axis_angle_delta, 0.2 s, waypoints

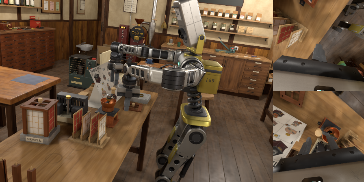R 484 21 246, 0 0 -100, -59 81 0, 50. L 359 280 192, 0 0 -100, -98 -21 0, 0. Base. Camera 234 1341 663, 7 -94 -33, -99 -12 11

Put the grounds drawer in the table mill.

right position: 0.0 0.0 0.3; rotation: -0.29 0.92 0.25 0.1
left position: 0.0 0.0 0.0; gripper: 0.0
base: 0.0 0.0 0.0
